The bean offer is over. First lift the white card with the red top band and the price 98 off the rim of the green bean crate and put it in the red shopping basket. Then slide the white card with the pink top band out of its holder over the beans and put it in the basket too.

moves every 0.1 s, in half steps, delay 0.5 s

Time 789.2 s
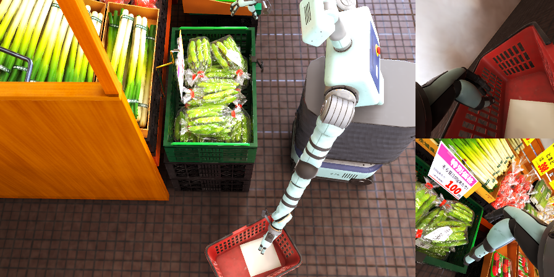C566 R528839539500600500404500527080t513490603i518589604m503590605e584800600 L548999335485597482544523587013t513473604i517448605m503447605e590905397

L504454500t500507500i500493500m500494500
L502436502
L500428502
L502436500
L500454500
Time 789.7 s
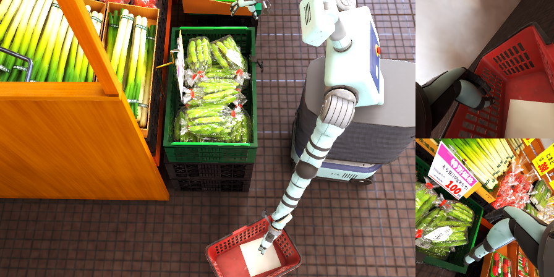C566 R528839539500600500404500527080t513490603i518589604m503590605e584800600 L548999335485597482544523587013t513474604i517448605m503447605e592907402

L502476500
L502490500
hold
hold
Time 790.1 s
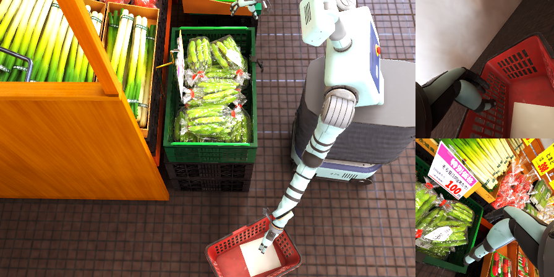C566 R528839539500600500404500527080t513490603i518589604m503590605e584800600 L548988335485597482544523587026t513480604i518441605m503442605e601912415

hold
hold
L500498498
L500500498
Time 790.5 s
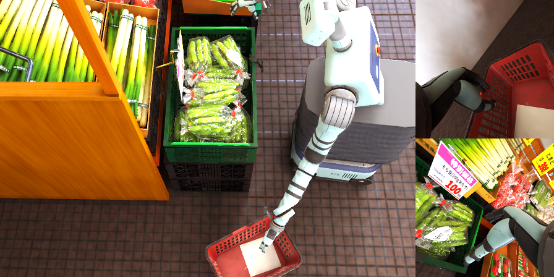C566 R528839539500600500404500527080t513490603i518589604m503590605e584800600 L548983335485597482544523587026t513480604i518441605m503442605e602912417

hold
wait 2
R504488500 L500490500e498492496
R506470500500500502500e504480498 L496474500e500474494
R508452500e510462496 L496456500500500502500e498452492
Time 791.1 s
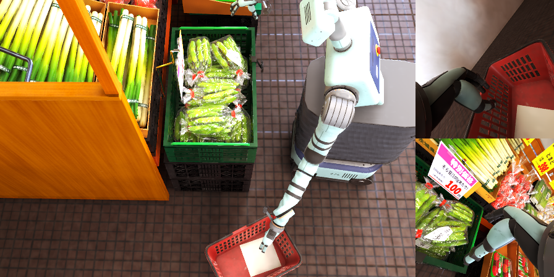C566 R528839539500600500404500527080t513490603i518589604m503590605e584800600 L548984335485597482544523587026t513480604i518441605m503442605e601912416

R508446500500500502500e512452494 L498446500e498440492
R504448500e512450492 L502446500e498438492
R498458500e508454492 L504454500e494440490
R496472502500500498500e506460492 L506466500e488438486
R496488502e504472494 L508484500500500498500e481444481
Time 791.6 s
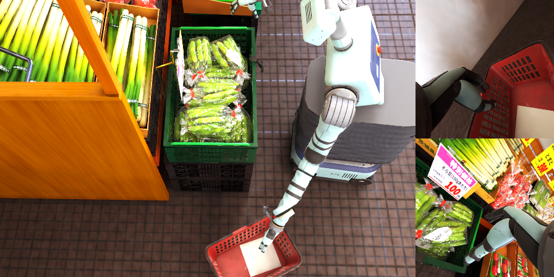C566 R528836539500600500404500527080t513490603i518589604m503590605e585797600 L547981335485597482544523587026t513480604i518441605m503442605e602910416

R498500500 L508498500e486472486
R498504502 Le494496496
R498500502
R502492500500500500500
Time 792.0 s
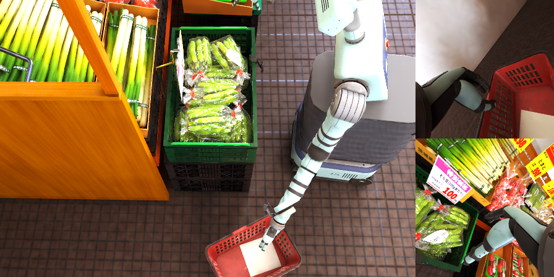C566 R529824538499600500404499527080t513490603i518589604m503590605e589784598 L547969335484597482544523587026t513480604i518441605m503442605e602893413

hold
L496486506502502500500
L486468518504504502500
R502498502 L475450533508508504500
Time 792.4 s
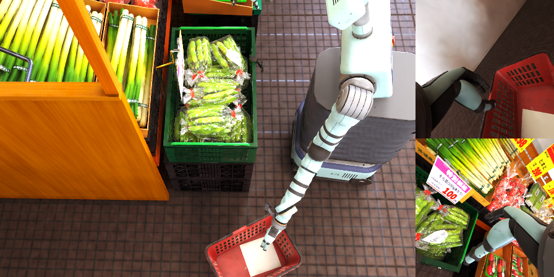C566 R528824539500600500404500527080t513490603i518589604m503590605e589782597 L549969335485597482544523587026t513480604i518441605m503442605e600889411

L463434547512514506500
L455424555514516506500
L455422555514516506500
L453424555516516508500
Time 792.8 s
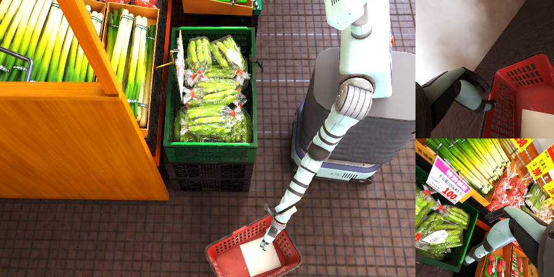C566 R528824538500600500404500527080t513490603i518589604m503590605e589782597 L548968335485597483545522587026t513480604i518441605m503442605e601890412

L453424555516516508500
L455424555516518508500
L455422555516518508500e490498506
L455424553516516506500e496500492
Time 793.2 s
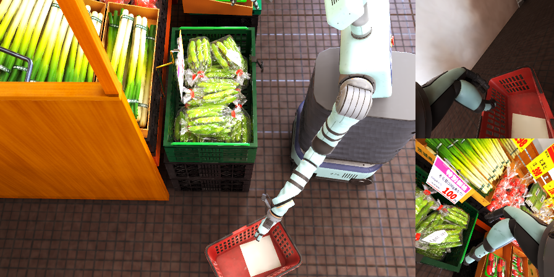C566 R528824539500600500404500527080t513490603i518589604m503590605e589782597 L539953347480598494553516583026t513480604i518441605m503442605e607892421

R502496500 L455426555516516506500e490498490
L455426555516518508500e476496499
L455426555516518508500
L453426555516518508500
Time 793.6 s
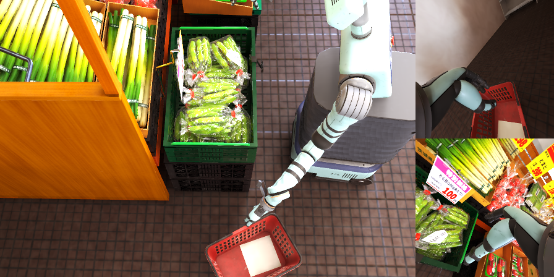C566 R528824539500600500404500527080t513490603i518589604m503590605e589782597 L530939358476597506561510578026t513480604i518441605m503442605e606892425

L453426555516516508500
L455426555514516506500e458490497
L455426557514518506500e471492473
L453428557516518508500e483492450
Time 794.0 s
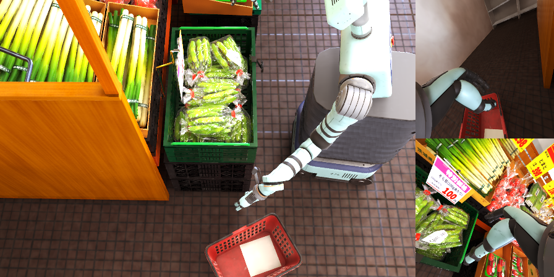C566 R528824539500600500404500527080t513490603i518589604m503590605e589782597 L518921372473594523572504570026t513480604i518441605m503442605e602891425

L455428557516516508500e482490440
L455430557516516508500e473486451
L453432559516516506500e455480477
L454430561516516506500
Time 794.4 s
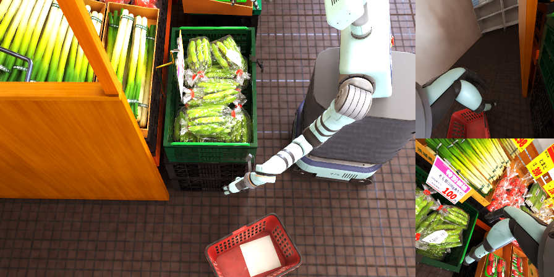C566 R528824539500600500404500527080t513490603i518589604m503590605e589782597 L507904386472589536580500560026t513480604i518441605m503442605e594889423

L454428561516516508500
L456430561516516508500
L456432563516516508500
L454434563514516508500
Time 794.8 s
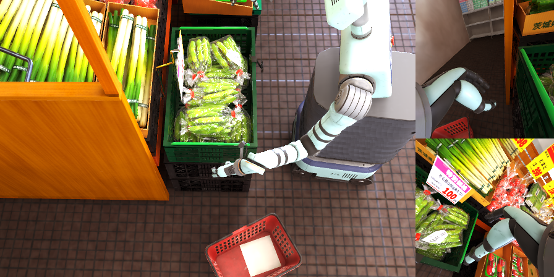C566 R528824539500600500404500527080t513490603i518589604m503590605e589782597 L498891398473584548586499550026t513480604i518441605m503442605e591887415

L454434565514516508500
L456434565514514506500e445462525
L456436569514514506500e447460529
L456440571512514508500e453460529
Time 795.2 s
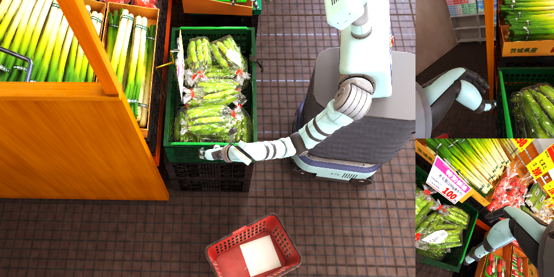C566 R528824539500600500404500527080t513490603i518589604m503590605e589782597 L488876412477576561592497539026t513480604i518441605m503442605e578882415

L456444573512514508500e457458529
L458450579514514506500e461458533
L460456583514512506500
L464468587512512506500
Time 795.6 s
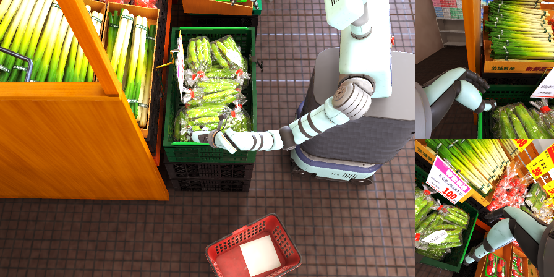C566 R528824539500600500404500527080t513490603i518589604m503590605e589782597 L477862427481568571596498527026t513480604i518441605m503442605e566874419

L472484593510512506500
L480498587510510506500e493486524
L490510566508506506500e500498510
L499514542506504504500
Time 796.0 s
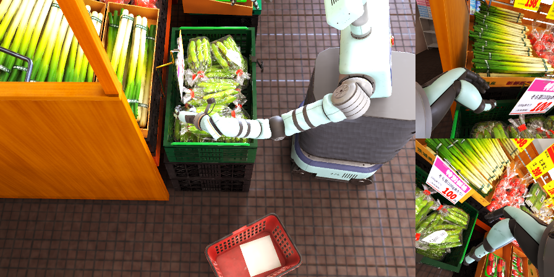C566 R528824539500600500404500527080t513490603i518589604m503590605e589782597 L466849446488558580599500515026t513480604i518441605m503442605e554862428

L502508518
hold
hold
hold
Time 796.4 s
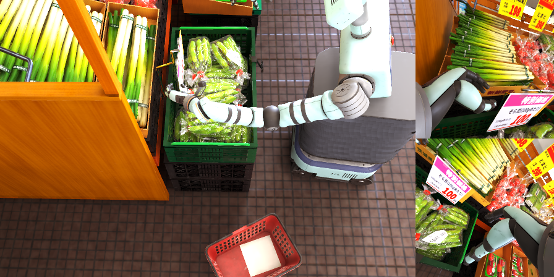C566 R528824539500600500404500527080t513490603i518589604m503590605e589782597 L460846466493552585600503506026t513480604i518441605m503442605e552859433

hold
hold
L504496498
hold
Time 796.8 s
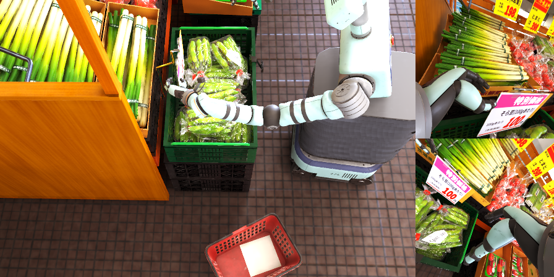C566 R528824539500600500404500527080t513490603i518589604m503590605e589782597 L460848470494550586600504505026t513480604i518441605m503442605e552859434

hold
L504506516t500499500i500501500m500502500e500504496
L507516532t500496500i500504500m500505500e504508494
L505520538e506508494
L505520540t500496500i500504500m500505500e504504496
L507520538t500497500i500504500e504504502
L507516532t500497500e502502504
L505508520t500501500i500499500e500500502
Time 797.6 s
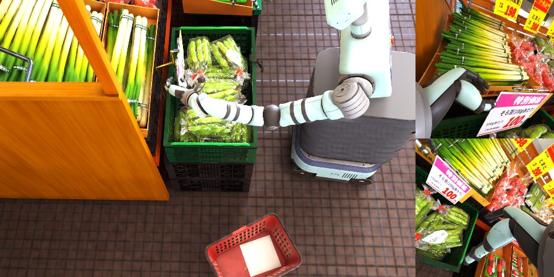C566 R528824539500600500404500527080t513490603i518589604m503590605e589782597 L460850472494550586600504505026t513480604i518442605m503442605e553861433

Lt500493498i500504499m500503499
Lt500499500i500501500m501500500
Lt500496500i500503500m500501500
Lt501488496i500508497m500504498
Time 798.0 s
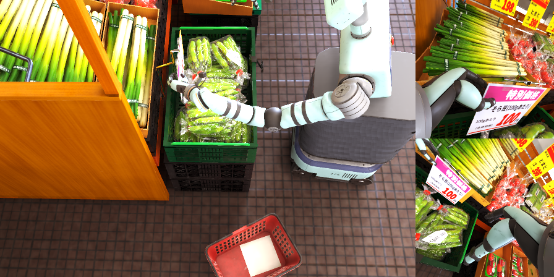C566 R528824539500600500404500527080t513490603i518589604m503590605e589782597 L461854480494550586600504505017t513476604i517446605m503447605e555862433

Lt500499501i500503501m500504501
Lt500499501i500502501m500504501
Lt499507502i500495501m500503501
Lt500495498i500504498m500501499
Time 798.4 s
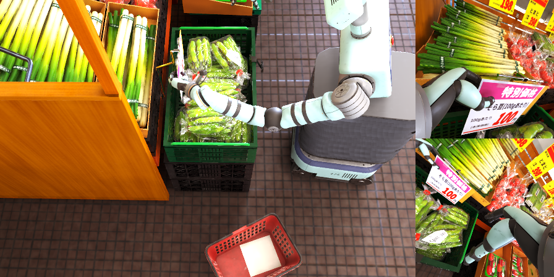C566 R528824539500600500404500527080t513490603i518589604m503590605e589782597 L461856482494550586600504505011t513472603i517449605m504449605e555863433

Lt502482492i499512494m500505496
Lt504470484i499520490m501509494
Li499518491
Lm501509495
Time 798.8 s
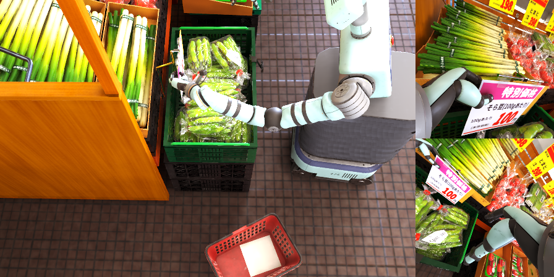C566 R528824539500600500404500527080t513490603i518589604m503590605e589782597 L461856482494550586600504505005t513469604i518452605m503452606e555863433

Lt504476487i499518491
hold
hold
hold
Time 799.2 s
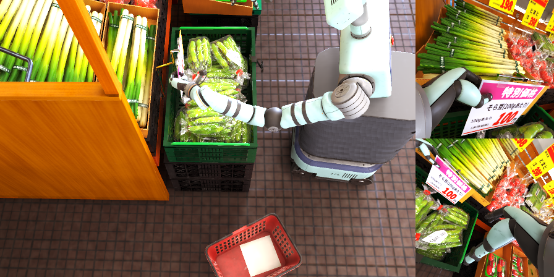C566 R528824539500600500404500527080t513490603i518589604m503590605e589782597 L461856482494550586600504505000t513464602i517454604m504454604e555863433

hold
hold
L504494500
L504492500
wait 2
L504502500
L504512498
L504520498
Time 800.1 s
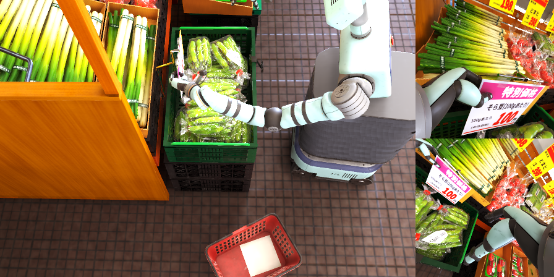C566 R528824539500600500404500527080t513490603i518589604m503590605e589782597 L461856482494550586600504505000t514464602i519454604m505454604e555863433

L504528498498502500500
L508526498498502504500
L518510498500502512500e516520486
L526500497500502516500e521524475
L530490497501502520500e524524483
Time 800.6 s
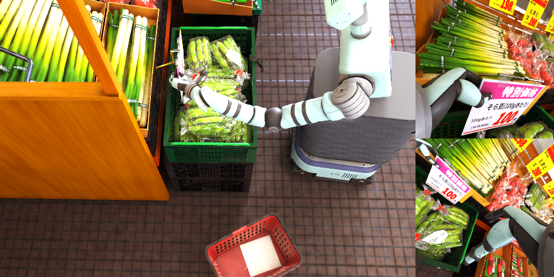C566 R528823539500600500404500527080t513490603i518589604m503590605e589782597 L461856482493549587600504505000t515464602i519454604m505453604e555863433

L532474499501502520500e522520491
L530456499502502516500
L524436499502502510500
L518420498
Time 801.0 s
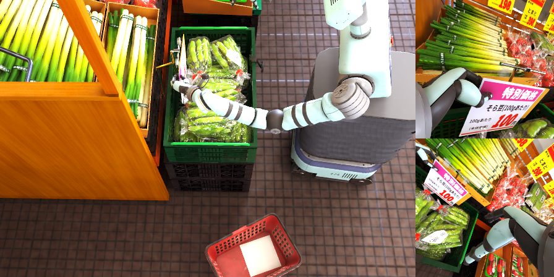C566 R528824539500600500404500527080t513490603i518589604m503590605e589782597 L463861482492550586599510504000t514464602i519454604m505453604e559868430

L516410498
L516412498
L512428500
L510448498e482480506
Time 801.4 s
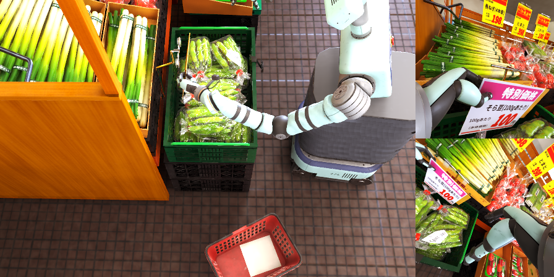C566 R528824539500600500404500527080t513490603i518589604m503590605e589782597 L469855482486548587597523503000t514464602i519454604m505453604e563871428

L506470498
L504488500t503477487i498519490m499509496
hold
hold
